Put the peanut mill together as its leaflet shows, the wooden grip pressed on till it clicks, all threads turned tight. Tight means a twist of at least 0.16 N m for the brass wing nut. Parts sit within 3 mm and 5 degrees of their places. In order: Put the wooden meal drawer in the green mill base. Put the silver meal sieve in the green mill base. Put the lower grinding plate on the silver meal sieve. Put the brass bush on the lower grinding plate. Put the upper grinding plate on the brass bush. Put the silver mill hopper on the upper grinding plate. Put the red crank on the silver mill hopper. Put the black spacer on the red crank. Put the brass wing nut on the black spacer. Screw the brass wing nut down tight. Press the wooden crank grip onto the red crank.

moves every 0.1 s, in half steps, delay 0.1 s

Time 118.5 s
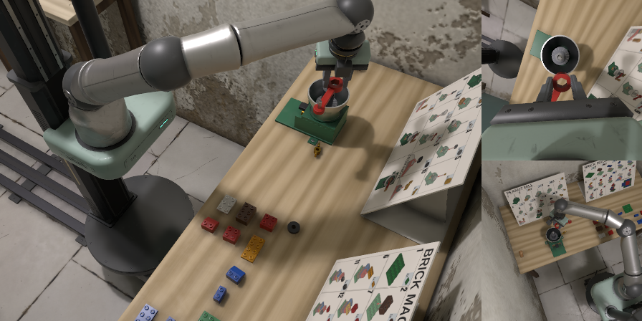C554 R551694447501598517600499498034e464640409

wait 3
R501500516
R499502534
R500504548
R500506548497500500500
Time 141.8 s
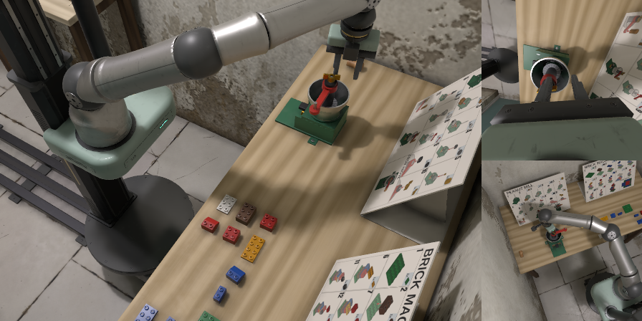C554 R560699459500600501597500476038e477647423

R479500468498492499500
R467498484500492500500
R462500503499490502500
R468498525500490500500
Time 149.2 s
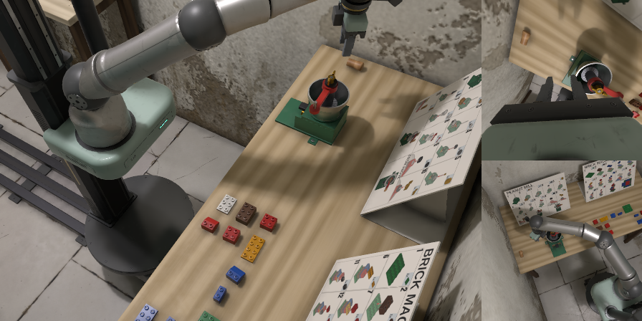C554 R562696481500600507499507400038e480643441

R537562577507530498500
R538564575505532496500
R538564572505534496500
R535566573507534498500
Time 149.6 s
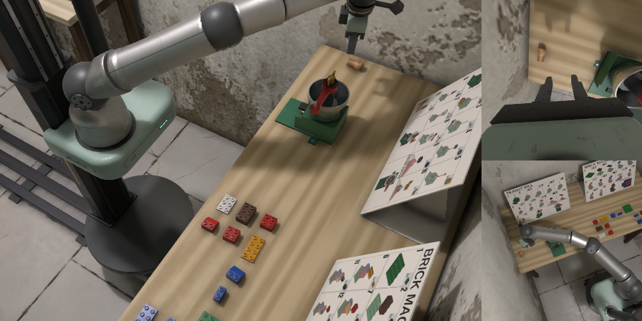C554 R571710498503599511475511404037e487655453

R534564564505536496500
R530558553505534496500
R517544536504524498500
R511532519501512498500
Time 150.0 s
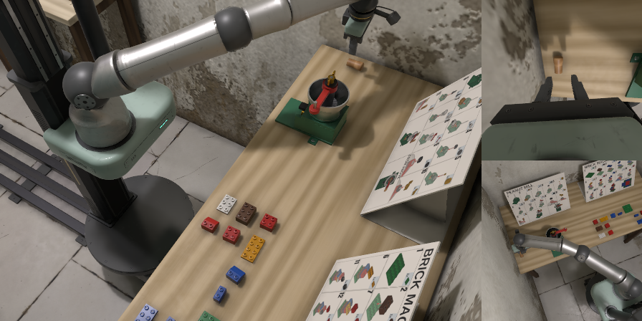C554 R578724513508599514450516415037e491668466

R507520508501504498500
R502512504
hold
R500502500
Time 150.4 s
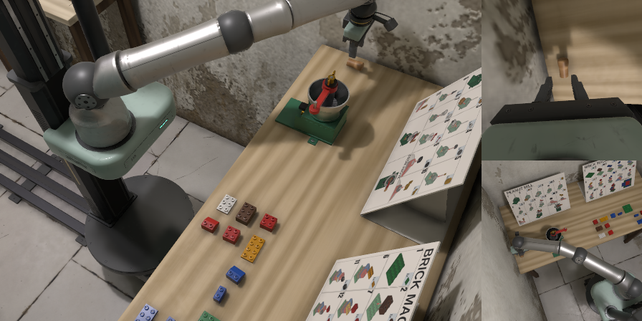C554 R579729516509599514445517418037e492671468

hold
hold
hold
R502514501
R502532501500500500497
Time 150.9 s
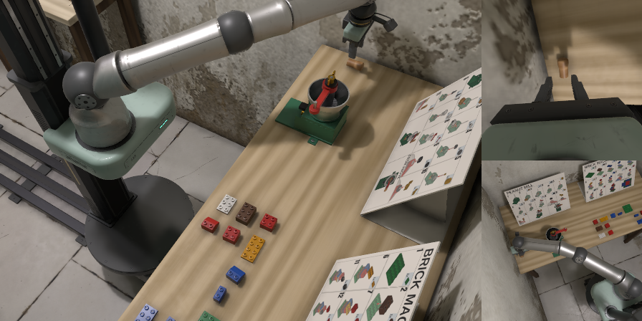C554 R579729516510598514446517418037e492671468

R502548504
R504554505
R504546505
R503530502
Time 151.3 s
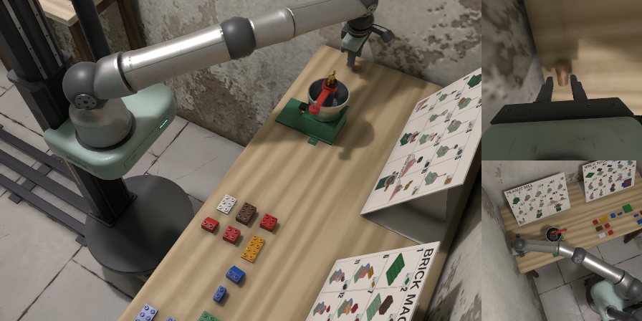C554 R580740517509599514446517418034e493676468

R502516501
R500510503
hold
R500500500
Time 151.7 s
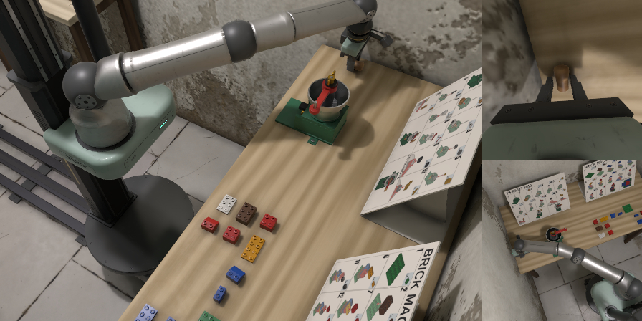C554 R580744517509599514446517418034e494678469

hold
hold
R500500500500500500466
hold
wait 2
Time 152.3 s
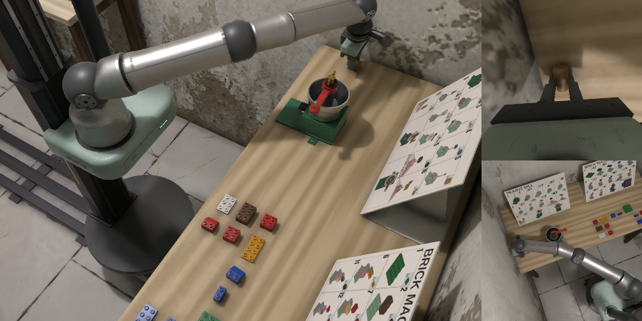C554 R580744517510599514446517418024e494678469

R500498500
R498482499498500499500
R494464498497500498500
R480456490492504491500
R468456480485506483500
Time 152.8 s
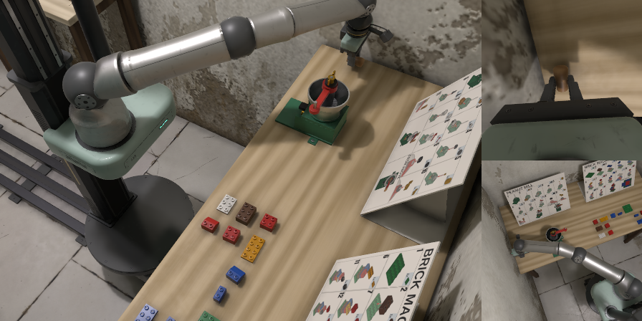C554 R579739517512599512446517418024e493675468

R455452470480508477500
R444448461474510472500
R436442448470510470500e422366496
R441440436470510470500
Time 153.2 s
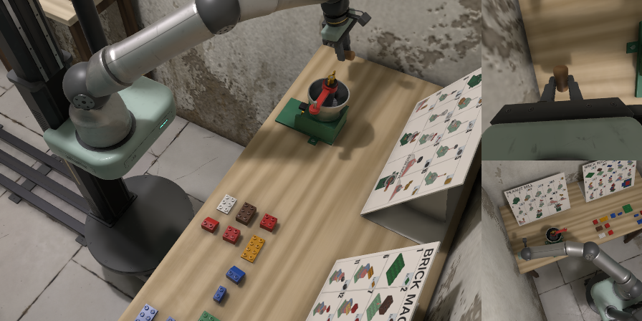C554 R568727509531595494443514419024e484649460

R446442430472508471500
R448444427472508474500
R452442425474508475500
R456442423474508475500
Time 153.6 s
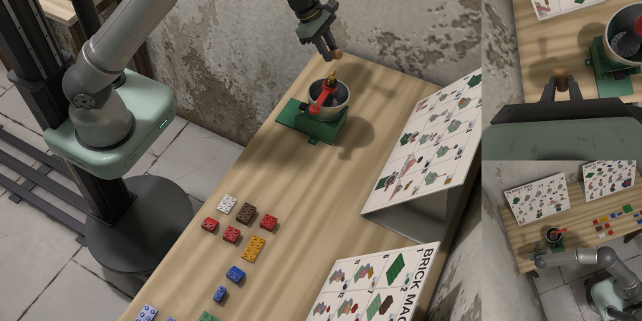C554 R557714493551582473441511420024e465626460

R457442418474508475500
R460444418474508475500
R462448415471508475500
R466454410468508473500
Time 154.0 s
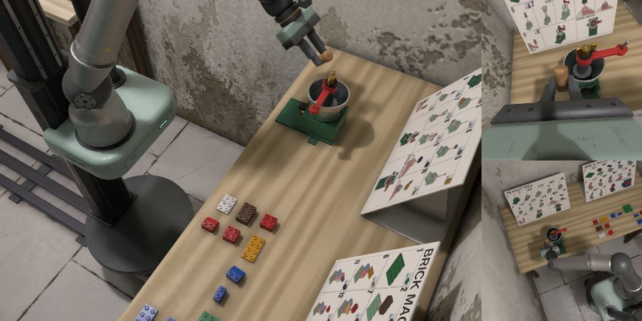C554 R547701474564563456438508422024e448614461

R471460404466508469500
R477466399463508466500
R485478402463506466500
R493490414466506469500
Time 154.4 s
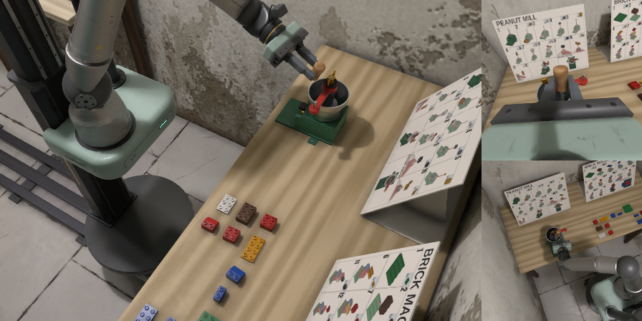C554 R541693453572532439435502424024e441610460

R497498432474504475500
R502502456482502484500
R501502473487502490500
R503502487494502495500
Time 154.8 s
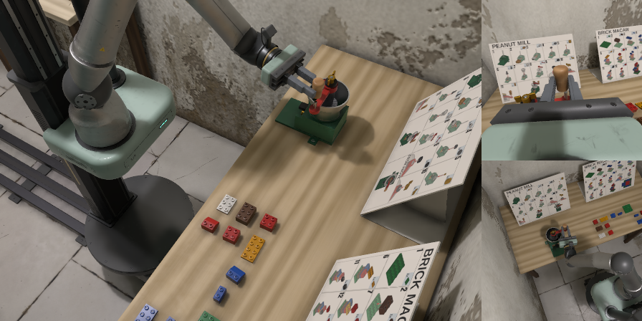C554 R541692440574509434433500425024e448613459

R501502493497500498500
R500500497498500499500
hold
hold
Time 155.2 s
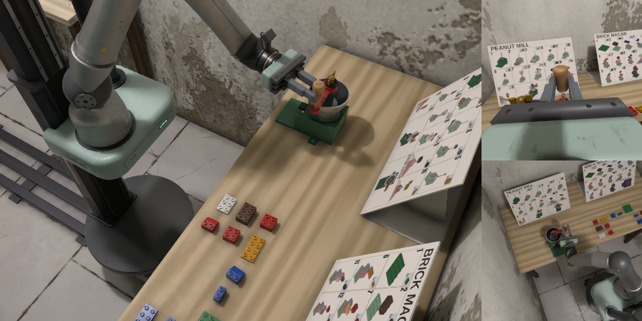C554 R541692438574505433433500426024e450614459

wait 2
R497508500506500499500
R496516502508500499500
R496518502506500499500
R499516502
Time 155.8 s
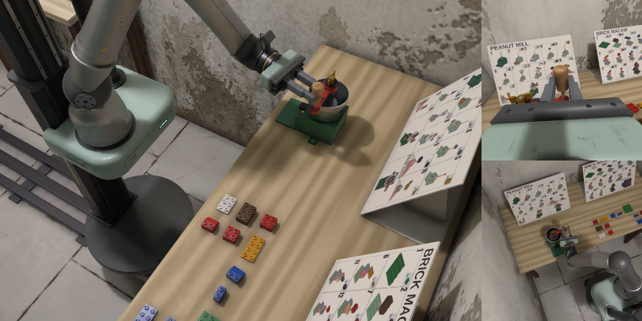C554 R540694438574507433433503426024e450614459

R500512500
R500510500
hold
hold
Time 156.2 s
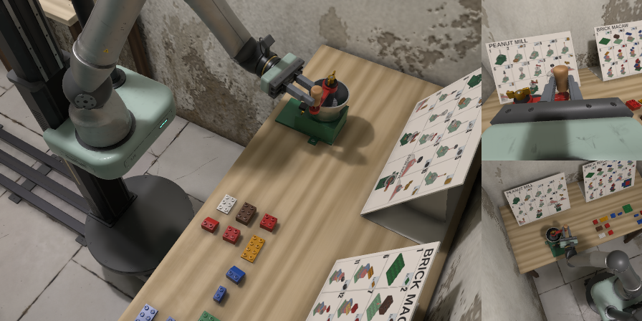C554 R540697438574508433433503426024e452616459

hold
R503510500
R503520500
R503522500
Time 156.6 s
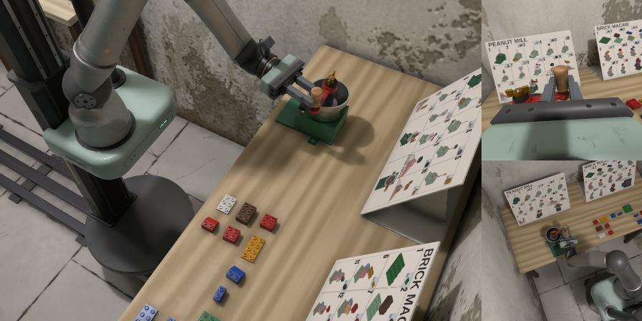C554 R541699438574508433433503426024e453616460

R501518498
R501516498
R500518500
R502520501
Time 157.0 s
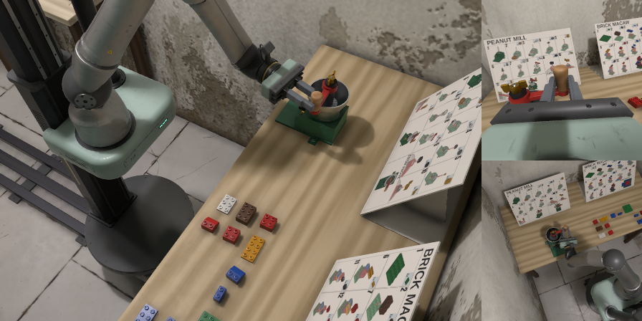C554 R541702438574507433433504426024e456619460

R502516501502500504500
R502514501
hold
hold
hold
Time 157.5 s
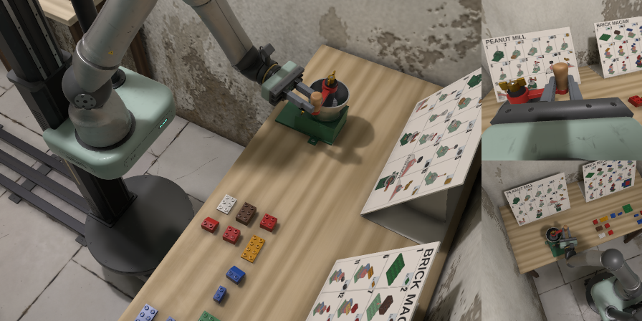C554 R541703438574507433433504426023e458620460

R500504503
R500496503
R500492503
R502492501
R500492500
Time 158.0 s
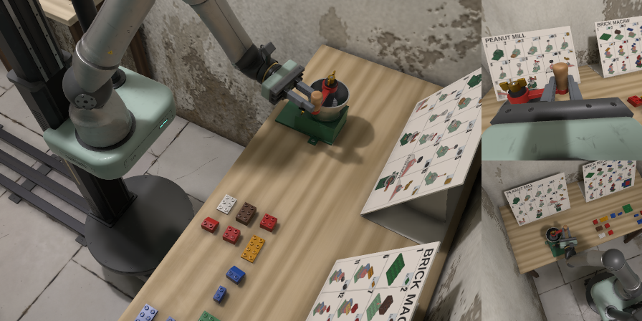C554 R541702438574508433433503426023e456619460

hold
hold
hold
R500500500
R502504501
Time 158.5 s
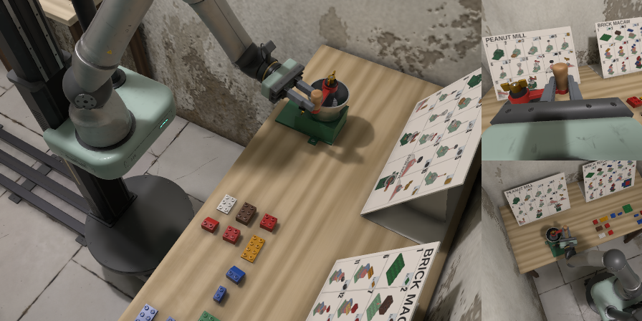C554 R541701438574509433433502426023e455618460

R502506501
R502504501500500500517
hold
hold
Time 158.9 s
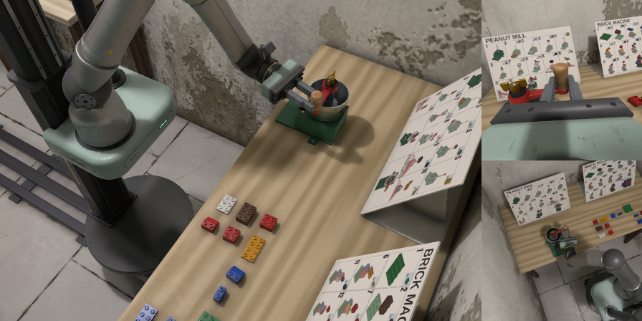C554 R541702439574508433433503426039e456619460

R500502500
R497502500
R487500510
R476496522502500501500
R464486533507500508500
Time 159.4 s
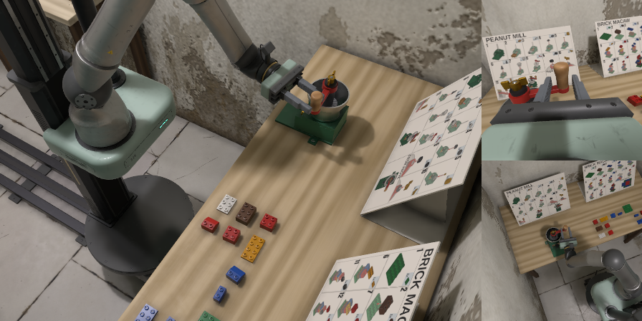C554 R540702440574508433433503426040e456618460

R455476541513498515513
R450460545517498523500
R450450545519500528507
R454452540520500526500
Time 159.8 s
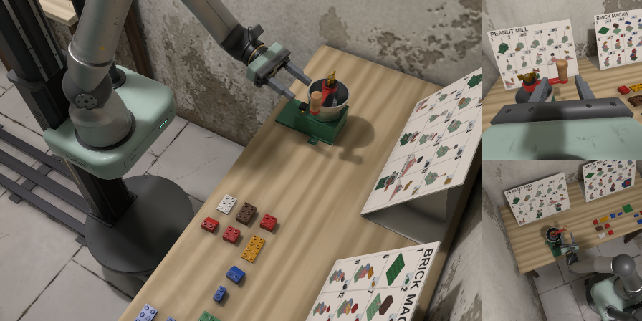C554 R530697448573522435433502425053e442610461

R463460535517500523500
R474472523514500518500
R486484515509500512500
R492492507505500506500
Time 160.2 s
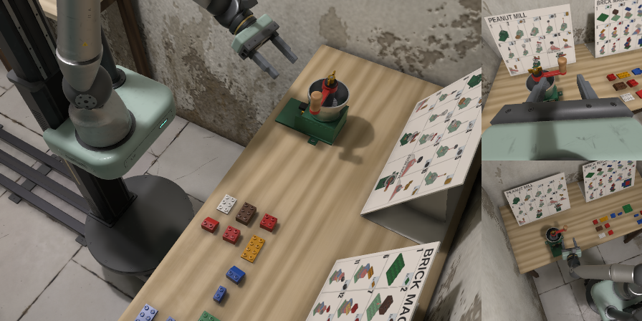C554 R522688456567543440433500425060e422603459

R498496503503500502500
R499498502502500501500
hold
hold
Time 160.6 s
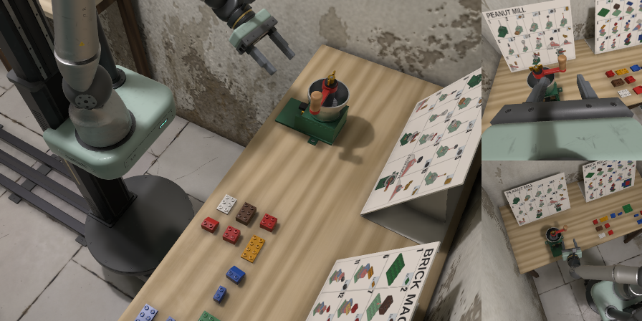C554 R521687457566547441433500425060e420603458

hold
hold
hold
hold
